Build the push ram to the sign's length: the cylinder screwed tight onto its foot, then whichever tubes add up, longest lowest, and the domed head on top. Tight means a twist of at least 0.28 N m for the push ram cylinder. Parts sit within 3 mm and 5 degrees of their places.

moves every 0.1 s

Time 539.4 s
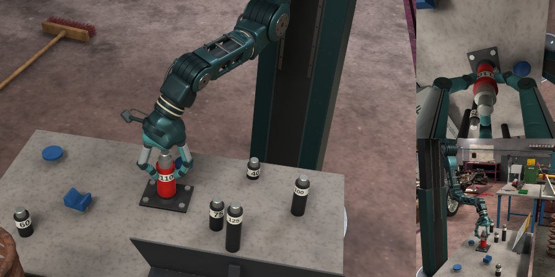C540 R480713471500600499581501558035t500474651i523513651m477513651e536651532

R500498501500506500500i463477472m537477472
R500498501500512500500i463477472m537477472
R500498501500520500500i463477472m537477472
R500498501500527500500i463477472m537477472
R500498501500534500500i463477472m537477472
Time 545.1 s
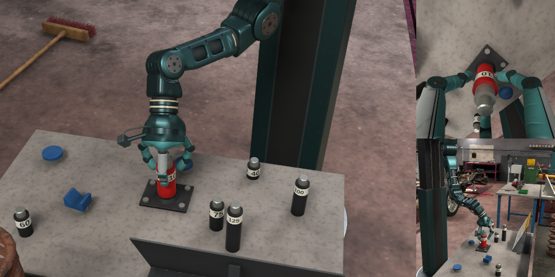C540 R480714471500600500494500600053t500465652i529517652m470518652e529649531

R499499500500446500500
R499499499500445500500i501501500
R499499499500444500500
R500500499500444499500
R500500500500444499500
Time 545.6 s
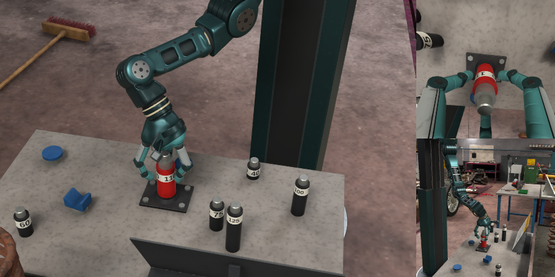C540 R480714471500600500413500549055t500464653i531518652m469518653e514641520

R500499500500444500500
R500499500500444500500
R501499499501444500500
R501499499501444500500
R501499499500444500500
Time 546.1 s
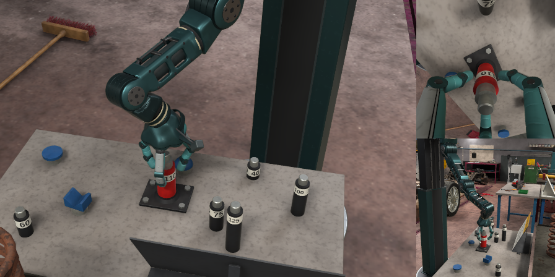C540 R480714471500600500412500452055t500464653i531518652m469518653e506628505

R500500500500444500500
R500500500500444500500
R501500500500446500500
R501500500501449501500
R501500500501456501500
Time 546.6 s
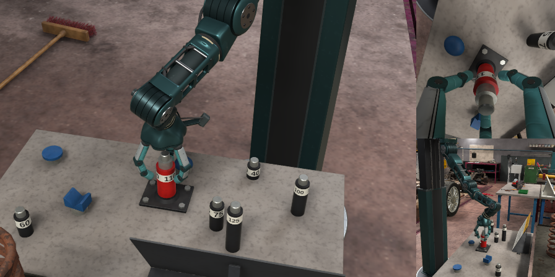C540 R480714471500600500491500400055t500464653i531518652m469518653e515632502

R500499500500467500500
R500500501500475500500
R500500500500481501500
R500500500500487501500
R500500500
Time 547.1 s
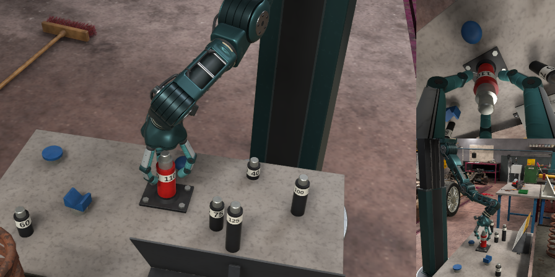C540 R480713471500600500535500406055t500464653i531518652m469518653e521638507

hold
hold
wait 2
R500501500
hold
hold
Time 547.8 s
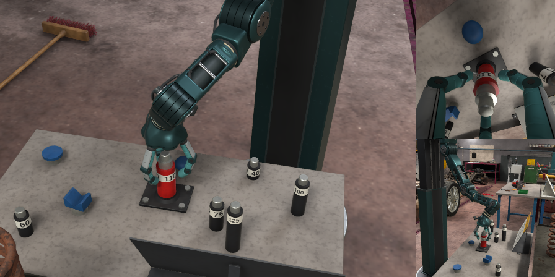C540 R480714471499600500536500407055t500464653i531518652m469518653e521638507

Rt500501500m501499500
R500500500500501500500t500507500i495497500m506497500
R500500500500503500500t500512500i490494500m511494500
R500500500500505499500t500511500i490494500
R500500500500507499500t500506500i496497500m505497500
R500500500500513500500t500506497i493496497m508495496
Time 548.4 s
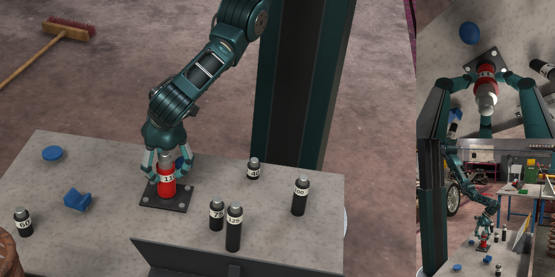C540 R480714471500600500528500404039t500473654i525514653m476514654e520637506

R500501500500519500500t500518492i479488489m522487488
R500501499500528500500t500527486i468482480m532481479
R500500500500536500500t500527486i468481480m532481479
R500500500500545500500t500529484i466480477m534480476
R500500499500552500500t500530484i465480476m535480476
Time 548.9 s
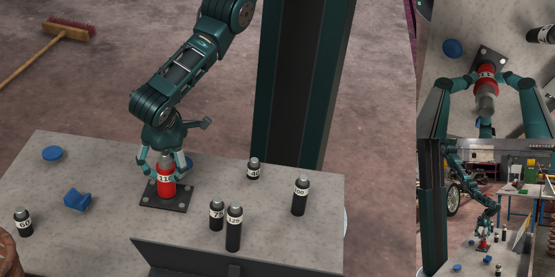C540 R480714471500600500465500406036t500475652i523514652m478513652e512629501

R500499499500556500500t500530483i464479475m536479474
R499499500499557500500t500531482i463479474m537479473
R499499500499556500500
R499499500499556500500
R499499500499556500500t500532482i462478473m537478473
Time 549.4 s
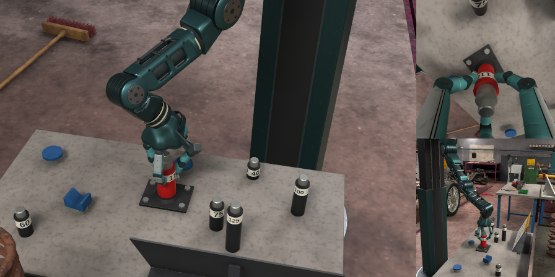C540 R480714471500600500402500480035t500475652i523514652m478513652e507630507

R499499500499556500500
R498499500500556500500
R498500500500556500500
R498500500499556501500
R499499501499557501500
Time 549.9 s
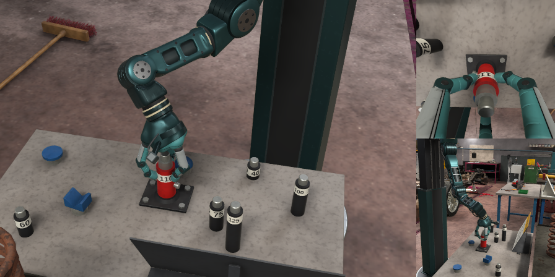C540 R480714470501600500431500572035t500475652i523513652m478513652e516643522

R499499501500557501500
R499499501500556501500
R499499501500553501500
R499499501500549501500
R499499501500540502500
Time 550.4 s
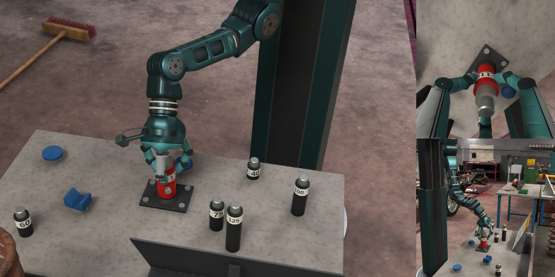C540 R480714470501600500518500598035t500475652i523513652m478513652e530650532

R499499501500530502500
R499499501500522501500t500531483i463478474
R499499501500517501500
R499499501500510501500
hold
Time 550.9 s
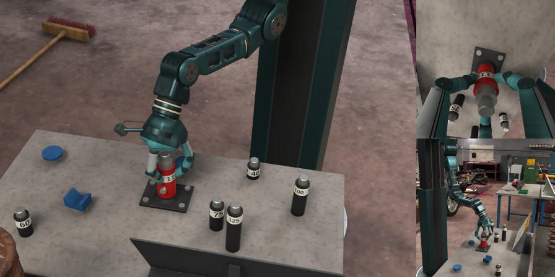C540 R480714470500600499548500588035t500475652i523513652m478513652e534651533

hold
R499499501500498500500t500524488i471483482m529483482
R499499501500497500500t500509497i489494496m511494496
R499499501500495500500t500499500i500500501m500500501
R500499501500492501500t500499500i501501500m499500500
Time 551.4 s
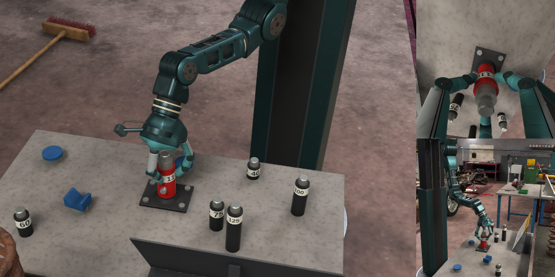C540 R480714470500600499544501590039t500473653i525514653m476514653e534651533

R500500501500487501500t500498500i501501500m499501500
R500500501501481500500i501501499m499501499
R499500501501472500500t500495499i504503499m496503499
R500500501500463500500t500492499i505503500m493504499
R500500500500454499500t500491500m494503500
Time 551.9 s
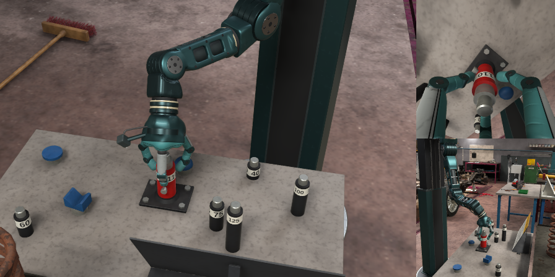C540 R480714471500600500497500600051t500466652i529517652m471517652e530650532

R500500500500447500500t500496500m497502500
R499499499500444500500
R499500499500444500500t500501500
R499499499500444499500
R500500500500444499500
